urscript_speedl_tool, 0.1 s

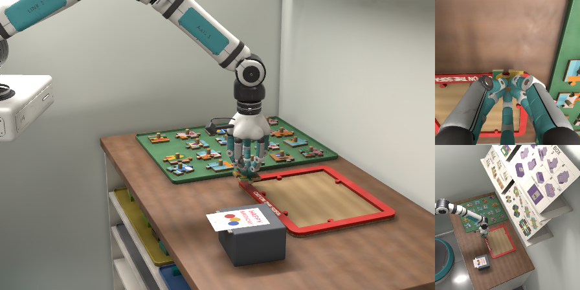R 74 599 1471, 0 100 1, 56 0 83, 5, tips 0 -12 146, 13 -3 146, 6 8 146, -5 7 146, -9 -3 146. Base. Camera 1423, 0 34 94, 100 0 0

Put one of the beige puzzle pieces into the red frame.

speedl(in_tool([-0.230, -0.078, 0.000, 0.00, -0.01, -0.05]), a=5)
rq_move(246)
set_thumb([0.000, 0.000, 0.000])
set_index([0.000, 0.000, 0.000])
set_middle([0.000, 0.000, 0.000])
set_ring([0.000, 0.000, 0.000])
set_little([0.000, 0.000, 0.000])
set_base([0.000, 0.000, 0.00])
